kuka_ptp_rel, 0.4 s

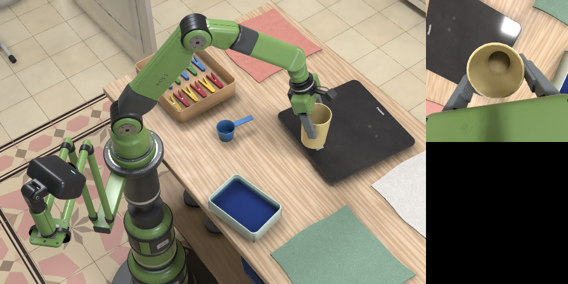R joints -18 32 91 -27 47 26, 496 116 996, 33 -7 -94, -19 -98 1, 79. Camera 450 -1050 2369, -13 61 -78, 99 16 -4

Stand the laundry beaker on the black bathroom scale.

PTP_REL {A1 -2.79, A2 12.50, A3 -22.28, A4 4.00, A5 8.92, A6 -18.83}
GRIP(73.3)
